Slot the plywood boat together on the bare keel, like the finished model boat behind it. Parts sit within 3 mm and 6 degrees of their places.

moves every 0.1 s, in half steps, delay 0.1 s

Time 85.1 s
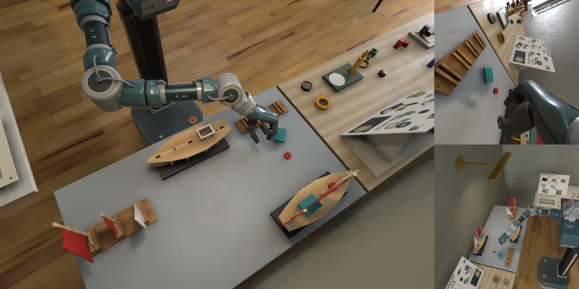C563 R550682347517583447595500531016t516524624i516568625m506543573r490540565l479539559e436636358

R562534498492508497500
R561534497492506497500
R561534497493506498500t500499500
R561534497493508498500
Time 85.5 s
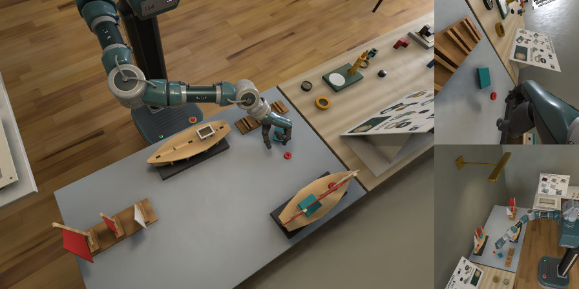C563 R564689346515580442597500526023t515520624i515574625m506543574r490540566l479539560e452641365

R560536498492508497500
R552536499492508497500
R540536500492506499500
R521524500494504500500
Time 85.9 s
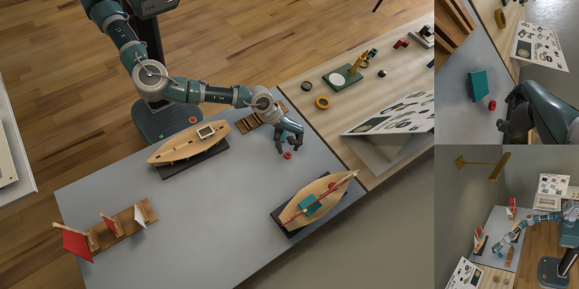C563 R574696345513578438598500521024t515520624i515574625m506543574r490540566l479539560e462643372

R507508502
hold
hold
R500512500e507496505
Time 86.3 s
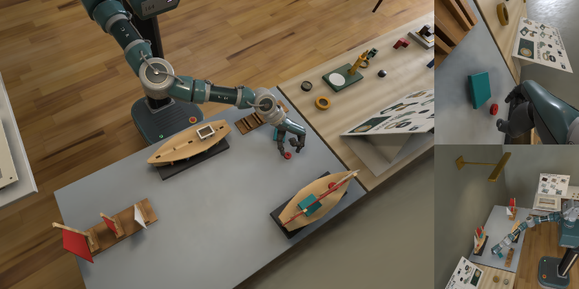C563 R576698345512576437598500520024t515520624i515574625m506543574r490540566l479539560e465645375

R500524500e508504509
R500528500
R498524501
R498514501
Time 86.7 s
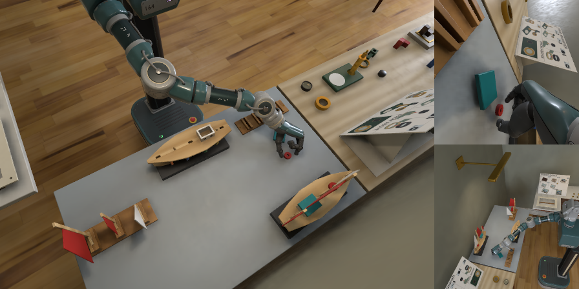C563 R576702345512576437598500520024t515520624i515574625m506543574r490540566l479539560e466646376

hold
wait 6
Rt500505500i500495500
hold
Ri500495500
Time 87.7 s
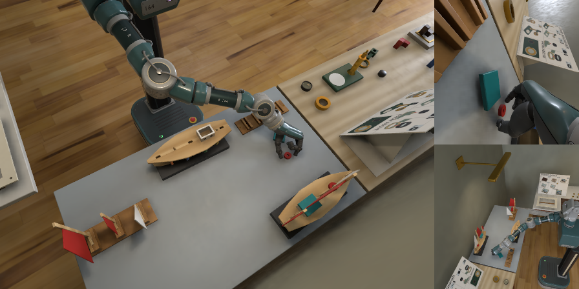C563 R576704345513576437598500520023t515520624i515573625m506543574r490540566l479539560e466647377

Rt500504500i500495500
Rt500504500i500495500
Rt500504500i500495500
R498500501t500504500i500494500
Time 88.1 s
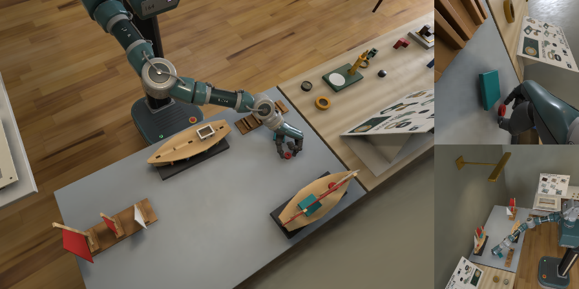C563 R576703344513576437598500520013t515526624i515567626m506543574r490540566l479539560e466647377

Rt500504500i500494500
Rt500501500i500498500
Rt501505499i501494498m500500499r500500499l500500499
Rt501507498i501492497m500500497r500500497l500500497
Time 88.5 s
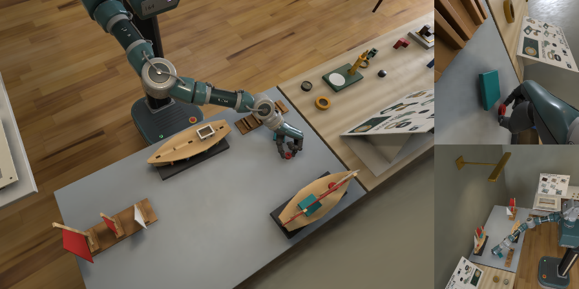C563 R576703344513576437598500520011t515528625i515564626m506543574r490540566l479539560e466647377

Rl501500497
R500498503i501494499m500500497r500500497
R500494503t501505499i501495499m500500497r500500497l500501498
R500488503t501506499m500500497
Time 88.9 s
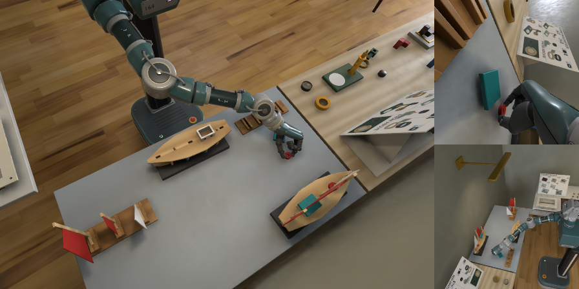C563 R576704344513576437598500520010t515528624i515563625m507543571r490540563l479539557e466647377

R498484501r500501498
R496482501l500500499
R490484504
R474484504
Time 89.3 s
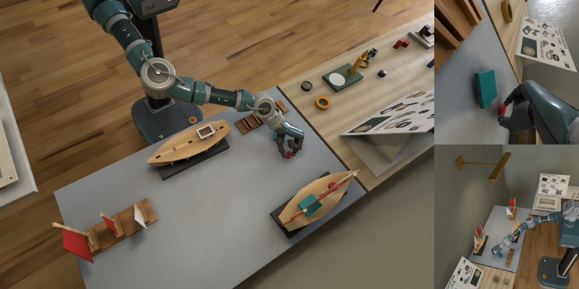C563 R575701344513576437598500520010t515528624i515564626m507543568r490541561l478540555e466646376

R449484502
R424480498
R404476497500502500500
R394468495e397492450
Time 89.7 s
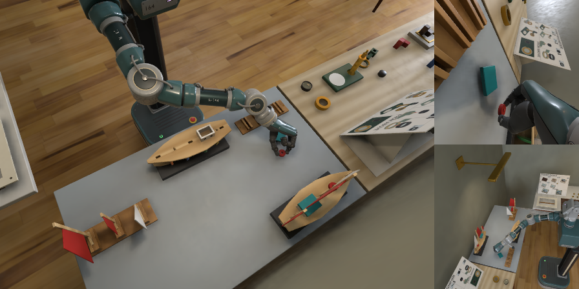C563 R566698344513576437598500520010t515528624i515564626m507543568r490541560l478540555e456646369

R393464493i500494499e395480454
R393458490t501507498i501493498m500501499
R394458489t501508498i501492498m500501498r499501499l500501499
R396454488i501491498r499501498
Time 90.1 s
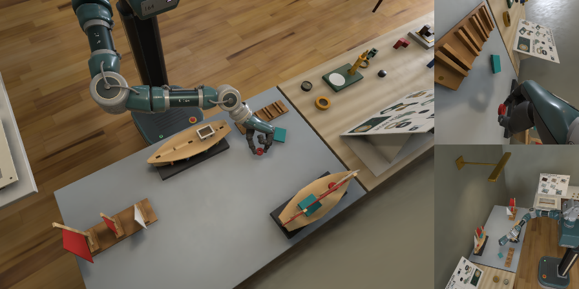C563 R542690342512576437598500519010t515529624i515563626m507544568r490541560l478540555e429642358

R397452486m500500498l500501498
R397450486t500508498m500500498r500501498
R397452486498502501500
R397456489e399462504
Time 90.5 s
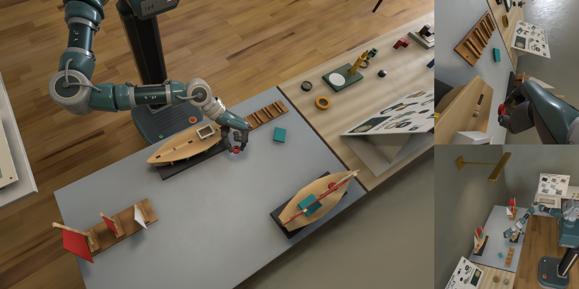C563 R521681339512576437598500519010t515529624i515563626m507544565r490542558l478541553e408636356

R394460492501502502500
R393466496
R391472500
R393482506
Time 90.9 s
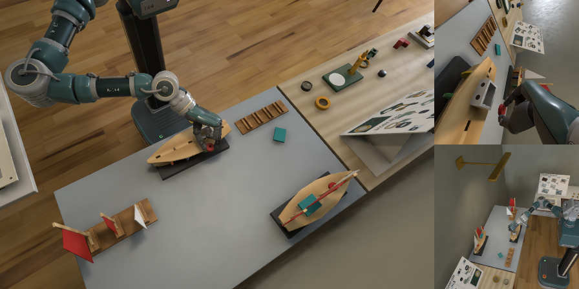C563 R502674337511577437598500518010t515529624i515563626m507544565r490542558l478541553e392631358

R400492508
R417500509498502501500
R440506508t500507499i501493498
R464514508t500505499i501494498m500500501r500500501
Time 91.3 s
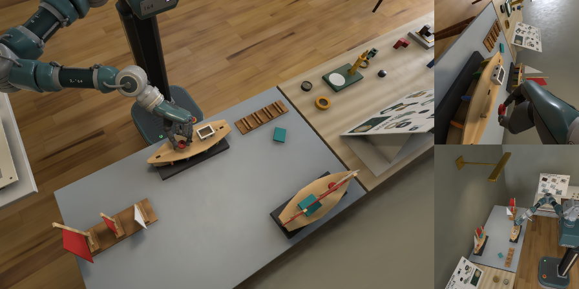C563 R482672338511577437599500517010t515529624i515563626m507544565r490542558l478541553e372627366

R484522506m500500502r500499501l501500501
R497520503t500506499i501495499r500499502l501499502
R503512503m500500502
hold
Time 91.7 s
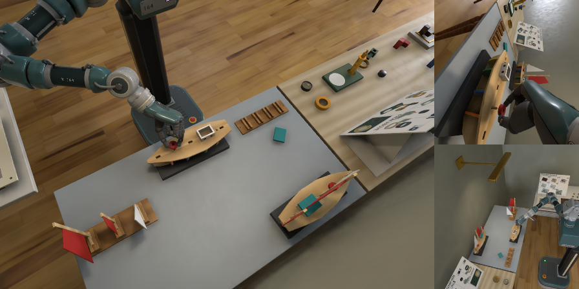C563 R477676339511577437599500517010t515528625i515564626m507544566r490542559l479540554e368627369

hold
R500498503
hold
R500500503502500499500
R500502503502500496500
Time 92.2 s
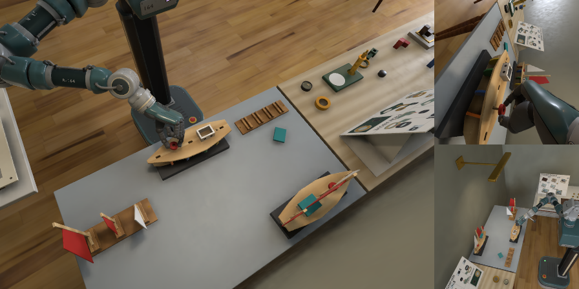C563 R477676339511577437599500517010t515529625i515564626m507544567r490541560l479540554e368627369

R498504501
R500506503
R500508503
R501510502
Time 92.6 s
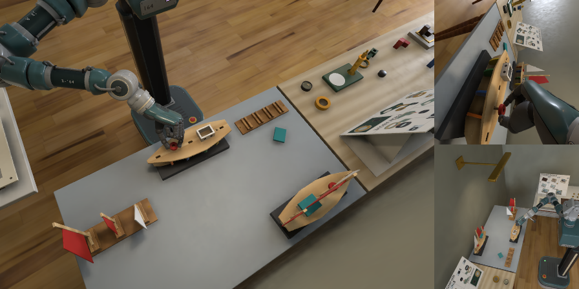C563 R477677339512577437599498517010t515529625i515564626m507544567r490541560l479540554e367627369

R501510502
R501510504
R500510503
R500510503
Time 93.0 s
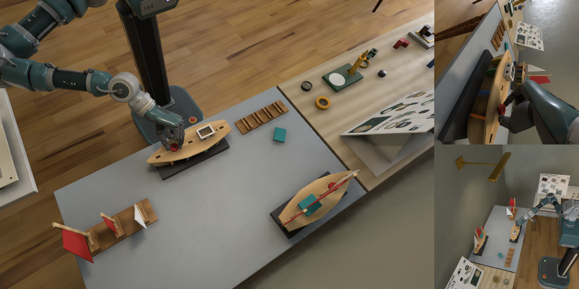C563 R477679339512577437599498517010t515529625i515564626m507544567r490541560l479540554e367628369

R501508502
R503506503
hold
R500500503
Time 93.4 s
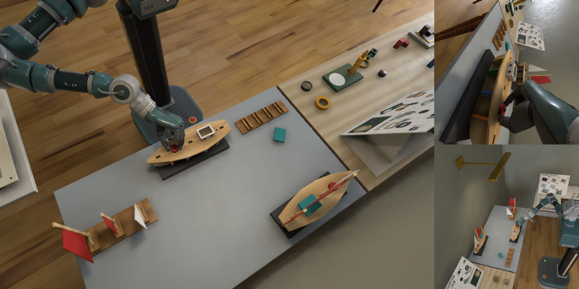C563 R477681339512577437599498517010t514529625i515564626m507544567r490541560l479540554e367629369

hold
R500500503
hold
Rt501503499i500497499
Rt501500500i501500500
Rt500499500i500501500
Rt500498500i500502500
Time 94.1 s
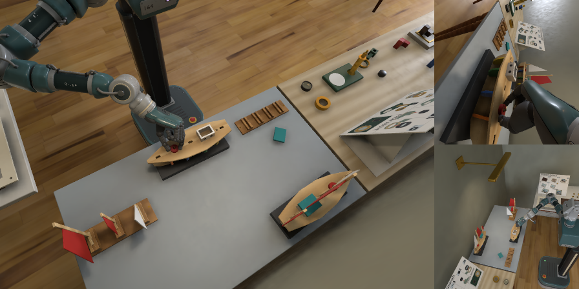C563 R477681339512577437599498517011t515528625i516565626m507544567r490541560l479540554e367629369

Rt500497500i500502500
Rt500497500i500503500
Rt501491500i500510500m500500502r500500502l500500502
Rt501487500i500516499l500499503
Rt501483500i500521498r500500503l500499504
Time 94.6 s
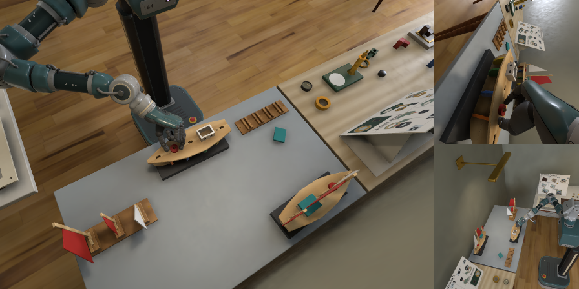C563 R477681339512577437599498517020t514522625i515571626m507544568r490541561l479540555e367629369

Rt501485500i500512499m499499505
Rt501489499i500503500r500500502
Rt501493499r500500502l501500501
R500492503i500497500
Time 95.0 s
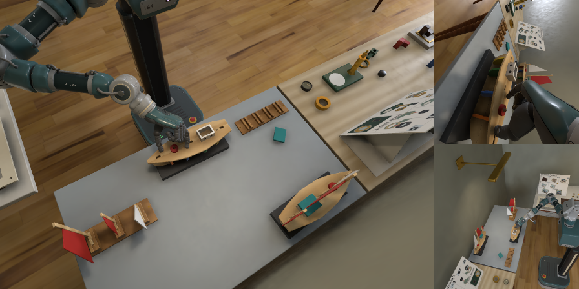C563 R477681339512577437599499517043t515506624i515585625m506543573r490541564l478539559e367629369

R500478503t501499499
R508466503500502500500t500503500r500499501
R519464507503508500500t499506501
R542464511506512500500t499506501r500499501e544496472
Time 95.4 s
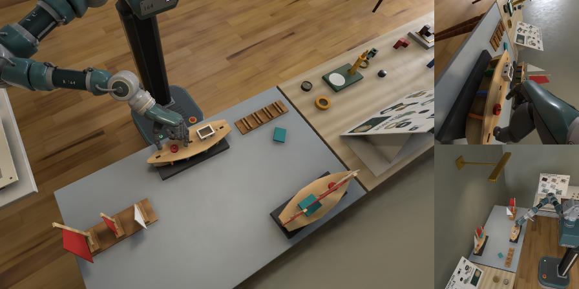C563 R477677339511577437599499516043t516505623i515583625m506543574r490541565l479539559e367628369

R566464517507514502500e572498458
R588462521507516502500
R600468526508518501500
R606474532508518501500
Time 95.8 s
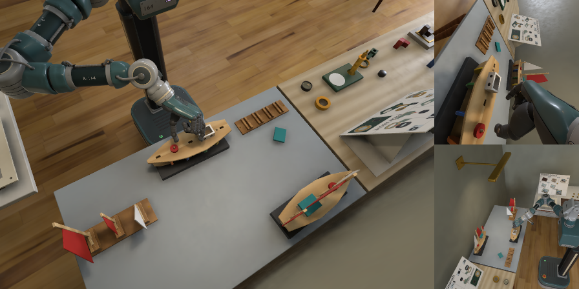C563 R491670342504580441600499505038t515510624i515583625m506543574r490540566l479539559e381628361

R607484534508516501500
R605494535507514502500
R605506535506514500500e624506489
R604518536506514500500
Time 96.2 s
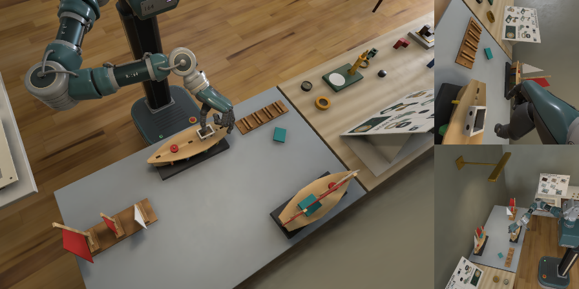C563 R515668349496584446600500493038t515510624i515583625m506543574r490540566l479539559e414631354

R603528535506512498500
R600538535506510498500
R597544532504510499500
R597548532503510500500
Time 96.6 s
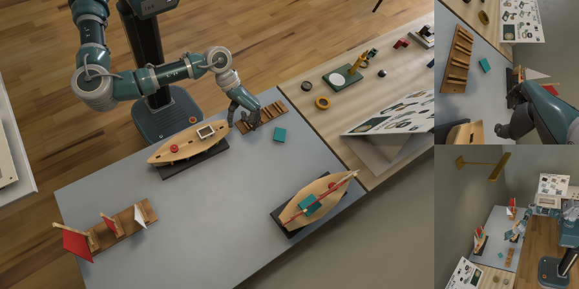C563 R533674355493586449599500485038t515510624i515583625m506543574r490540566l479539559e431634356

R597552529504508499500
R595554526504508499500e592522544
R592556523502506499500e589520550
R588552521502504499500e583520555
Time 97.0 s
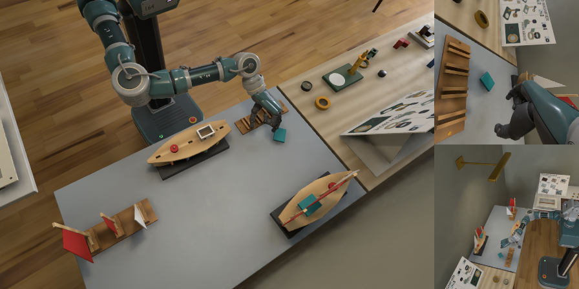C563 R552685360489587453598501479038t515510624i515583625m506543574r490540566l479539559e451639365

R581550519502504499500e574520557
R567542516e562514552
R550536512500502497500
R531522505
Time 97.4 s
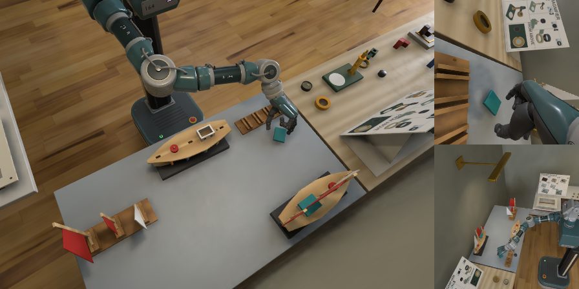C563 R569695364488588454597501476038t515510624i515583625m506543574r490540566l479539559e469643378

R513510502
hold
hold
hold
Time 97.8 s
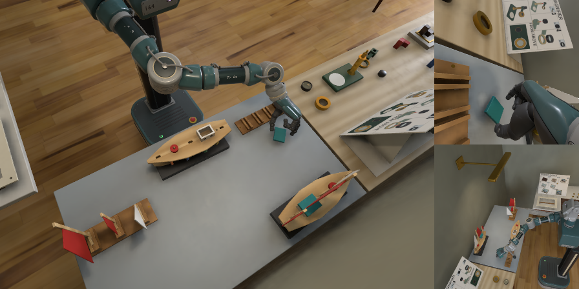C563 R571696364489588454597500476038t515510624i515583625m506543574r490540566l479539559e471644379

R498510501
R500518500
R500522500
R500520503
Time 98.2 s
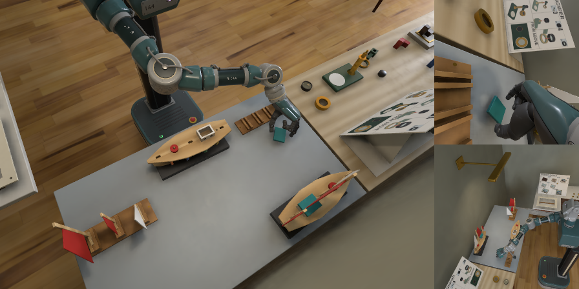C563 R571699364489588454597500476038t515510624i515583625m506543574r490540566l479539559e471645380

R498520501
R498518501
hold
hold
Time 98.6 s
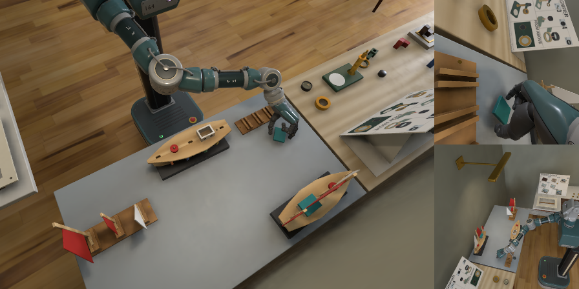C563 R571702364489588454597500476038t515510624i515583625m506543574r490540566l479539559e471647381

hold
Rt500501500i499496500
Rt500504500i499494500
hold
Rt500504500i500495500
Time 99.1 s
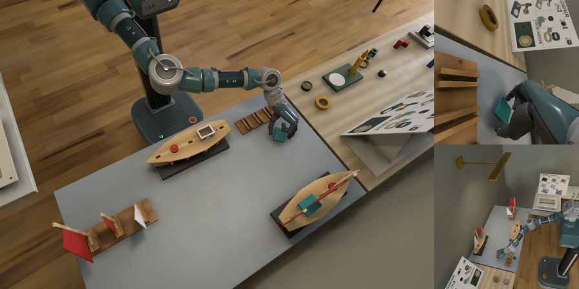C563 R571702364489588454597500476034t515512624i515579625m506543574r490540566l479539559e471647381

Rt500504500i500495500
hold
Rt500504500i500496500
Rt500504500i500496500
Rt500504500i500496500
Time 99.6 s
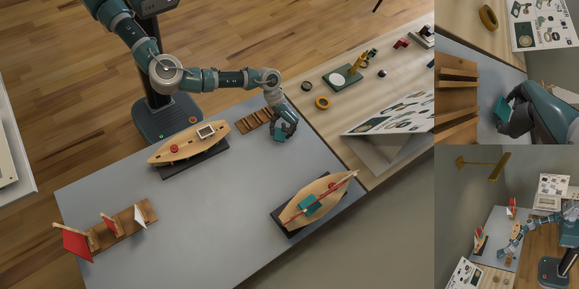C563 R571702364489588454597500476025t515518624i515573625m506543574r490540566l479539559e471647381

Rt501500500i500501500
Rt501504499i501496499
Rt501508499i501492499m500500497r500500497l500501498
Rt500512498i501489498l500500497
R498496501m500500497r500500497
R498492501t500512498i501489498m500500497r500500497l501500498
R498484501m500500497r500500497l501501498
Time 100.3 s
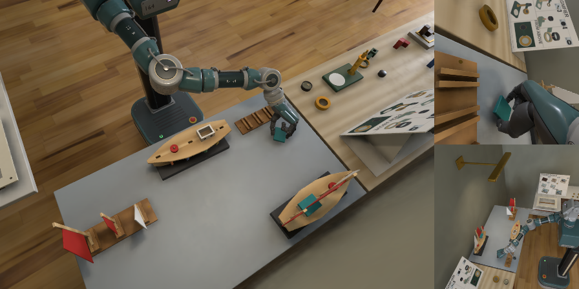C563 R571702364489588454597500476023t515520624i515572625m506543571r490540563l479539556e471647381

R497478503500502500500t501511498m500500497l501501498
R491472502500508500500m500500497r500500497l500500498
R482466500500514500500m501500497l500500498
R459456499500522500500
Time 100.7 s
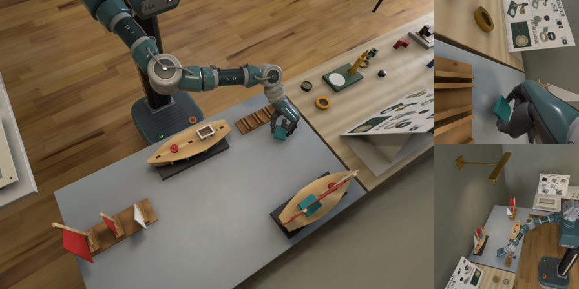C563 R570698364487588454596500473022t515520624i515572625m506543567r490540560l479540554e470645380

R436448497500528500500m500500497r500501498l500501498e471482467
R420444493498530501500e463480461
R414440493498532501500e458480462
R410440491501532502500m500502499r499501499l500501499e458482465
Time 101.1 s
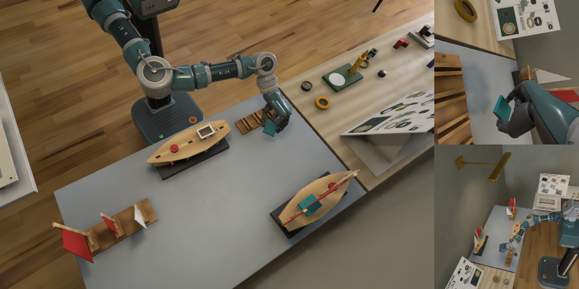C563 R554686363478588457588499453022t515520624i515572625m506543563r490541557l479541552e463641372

R410440491501532502500e457480466
R409442487500532503500
R407446486498530501500r500501499
R406450481500530500500
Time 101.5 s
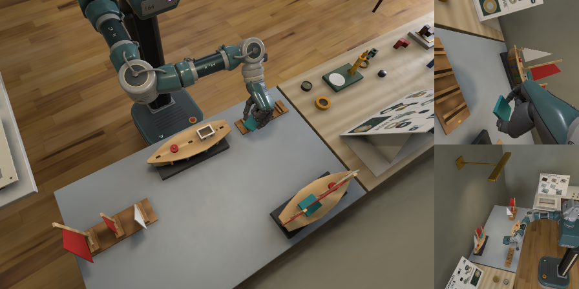C563 R538676360471588462578499437023t515520624i515572625m506545563r490542557l478542551e456639367

R404456478501530502500
R401464475500530503500
R401474475500528503500e435478472
R408488477500524503500e435462472
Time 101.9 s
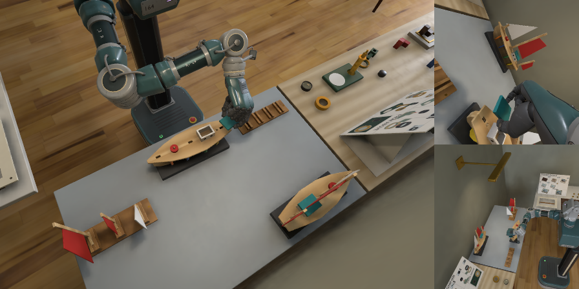C563 R518668356464588469564499423023t515520624i515572625m506545563r490542556l478542551e445637361

R419498478498522501500e441454475
R441510485500518500500e456462483
R462518491501514502500e472472490
R483522496501508502500e489486496
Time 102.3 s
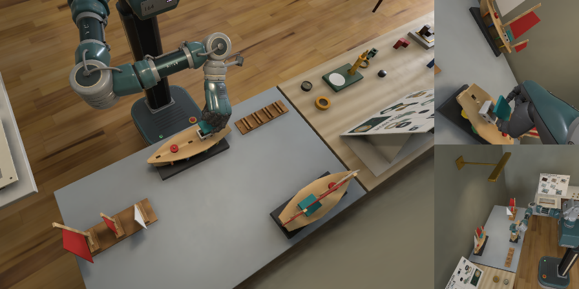C563 R502669351460588475551499414023t515520624i515572625m506545563r490542556l478542551e431628356

R496524501e496492498
R500516503
hold
hold
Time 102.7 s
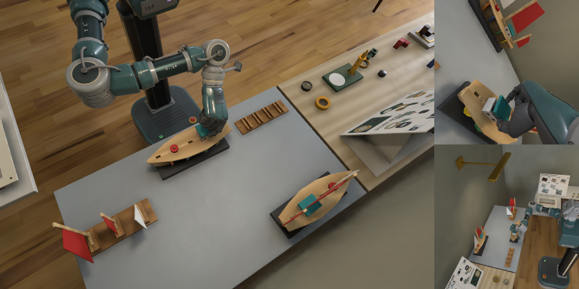C563 R502672351459588476550499414023t515520624i515572625m506545563r490542556l478542551e431627355

hold
hold
hold
R503498503
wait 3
R500502503498500501500e499492498
R498504501e499490498
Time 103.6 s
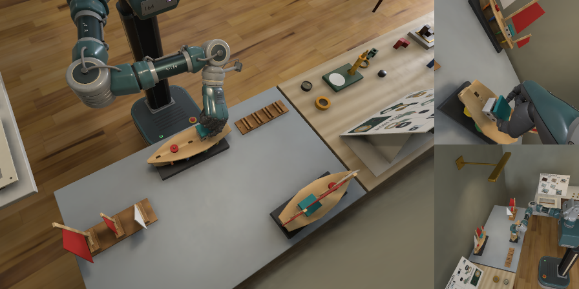C563 R502672351459588476550499414023t515520624i515572625m506545563r490542556l478542551e431627355

R498506501e502484499
R498506501t502511499r500501500e499486498
hold
R500502503
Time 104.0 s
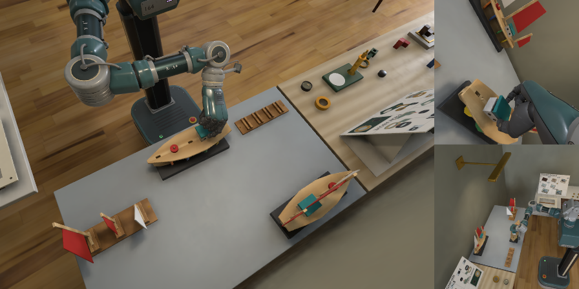C563 R502673351459588475550499414023t515520624i515572625m506545563r490542556l478542551e431625355

hold
R501502502
hold
R501502504
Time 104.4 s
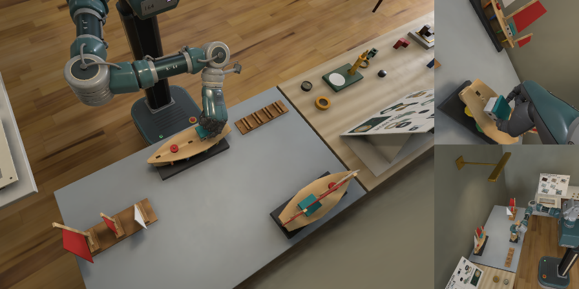C563 R502674351459588475550499414023t516520625i515572625m506545563r490543556l478542551e431625355

hold
hold
R500500503
R500502503
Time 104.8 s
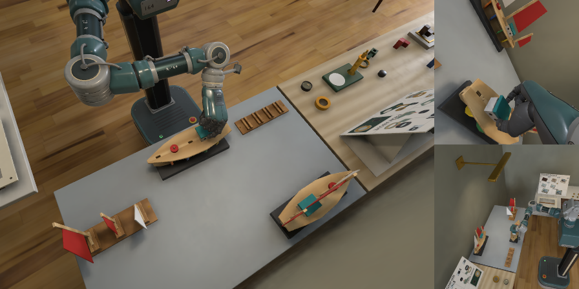C563 R502674351459588475550499414024t516520625i515572625m506545563r490543556l478542551e431625355

R501504502
R501504502
R501504502
R500506503
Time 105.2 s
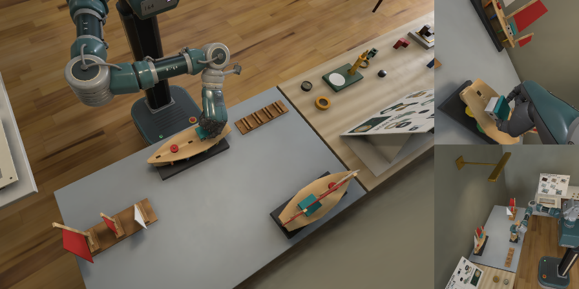C563 R501675351459588475550499414024t515520625i515572625m506545563r490543556l478542551e431625355

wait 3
Rt500509498i501492498
Rt500503500i500497500
Rt500499500i500501500
Rt500499500i500501500
Rt500498500i500502500
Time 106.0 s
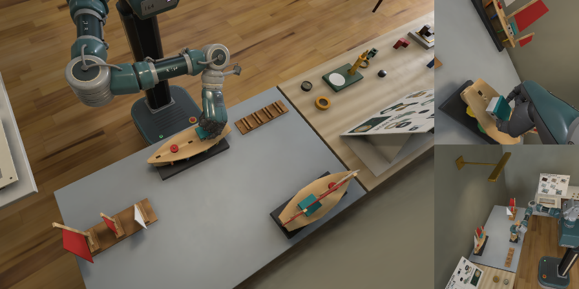C563 R502676351459588475550499414026t515518625i515573625m506545563r490543556l478542551e431626355

Rt500498500i500502500
Rt500495500i500506500m500499502r500499501l500499501
Rt500493500i500508500m500499505r500498504l501498503
R503498503i500507500m500500506r500499503l501498505
Rm500500506r500499507
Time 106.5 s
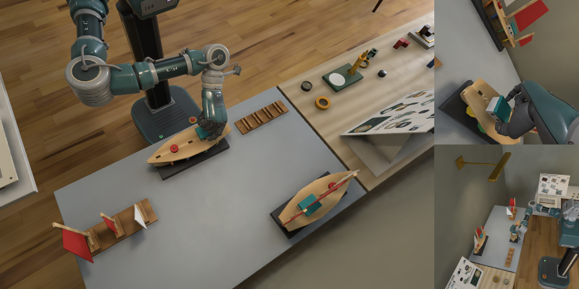C563 R501676351459588475550499414034t515512625i515580625m506544566r490541558l478540553e431626355

Rm500500506r500499505
Rm500499505r500499505l500500502
R500496503l500500502
R500486503r500500502
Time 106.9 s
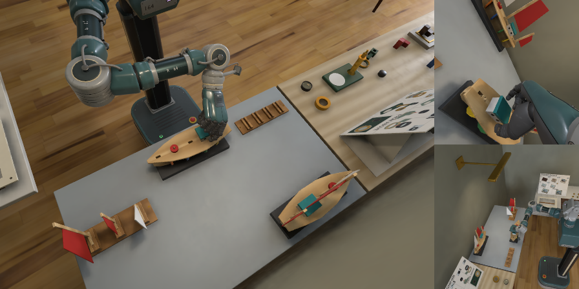C563 R502676351459588475550499414038t515510625i515582625m506544573r490540564l479539557e431626355

R498474501m500500501l500500502
R492470497500508494500e492472497
R484472488504518489500e482462495
R466474471507532481500e458456492
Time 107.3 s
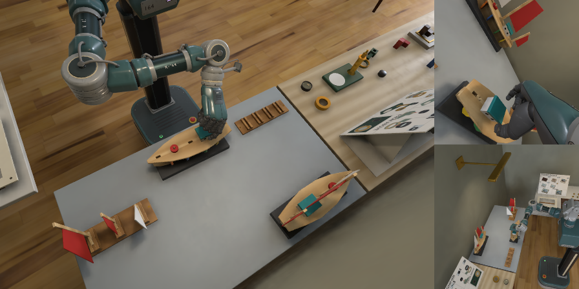C563 R501671350460589477547498412038t515510625i515582625m506544574r490540566l478539559e431623355

R448476456510540475500e434470492
R433478442510544469500e414490493
R425486439506546468500e405504498
R420492437503548468500
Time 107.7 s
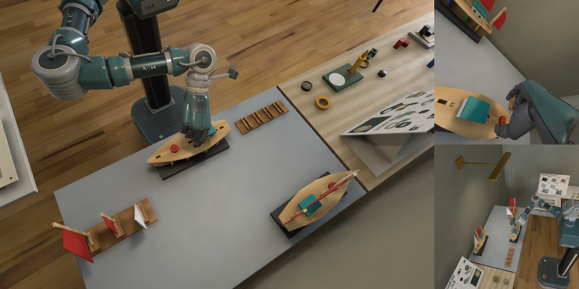C563 R488667339475597494517498401038t515510625i515582625m506544574r490540566l478539559e414617353

R419494435501548467500
R416500435498548467500
R415504436496548469500
R415508436493548468500e416512523
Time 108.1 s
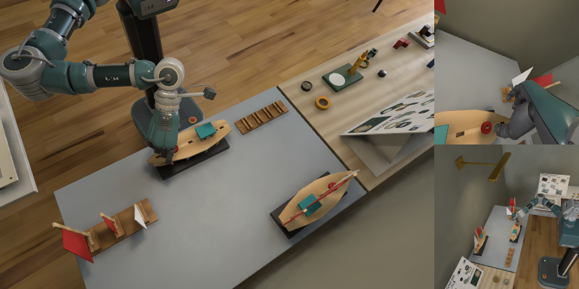C563 R474667327495600499487498401038t515510625i515582625m506544574r490540566l478539559e399620355

R415510436489548470500e419506526
R415514439486546469500e427516529
R416518441485546471500
R417524442482548473500
